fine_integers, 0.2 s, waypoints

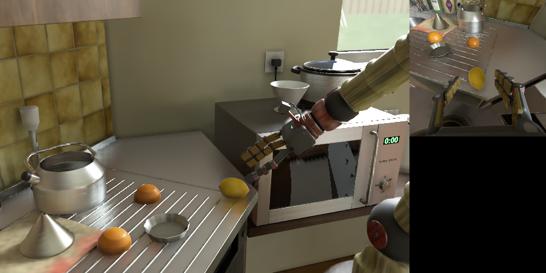R 396 -86 92, 71 27 -65, 43 -90 10, 89. Camera 53 769 505, 46 -82 -34, -87 -49 0
39608,-8593,9178,-26844,-6745,-12727,8894

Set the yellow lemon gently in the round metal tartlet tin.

39913,-8485,8648,-26878,-6697,-12731,8894
